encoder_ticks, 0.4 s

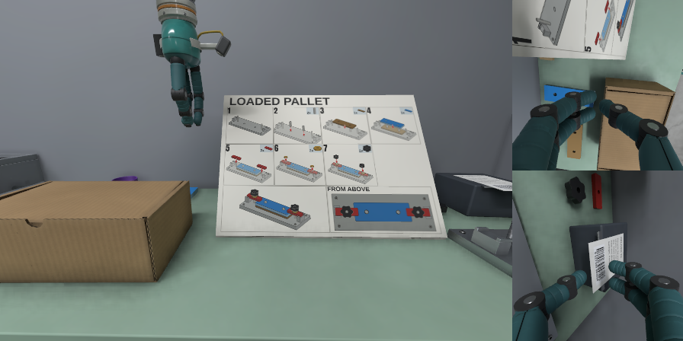R joints 90 101 -108 101 -157 13 -92, 557 -530 957, 81 -5 -58, 58 -5 81, 26, tips 0 -22 145, 12 21 147, -12 21 147. L joints 124 44 -106 66 -59 79 -138, 586 125 1077, 8 -1 -100, -100 -3 -8, 3, tips 0 10 146, 12 -10 147, -12 -10 147. Torso joints 471. Base. Head 0 14. Camera 201 0 1072, 97 0 -25, 0 -100 0
3068,3203,814,3197,264,2195,1003,26,0,-22,145,12,21,147,-12,21,147,3459,2549,843,2801,1381,2948,479,3,0,10,146,12,-10,147,-12,-10,147,471,0,0,2048,2049,2211

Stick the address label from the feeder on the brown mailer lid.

2993,3169,892,3158,264,2192,1003,26,0,-22,145,12,21,146,-12,21,146,3465,2553,843,2806,1381,2948,482,3,0,10,146,12,-9,147,-12,-10,146,470,0,0,2048,2050,2211
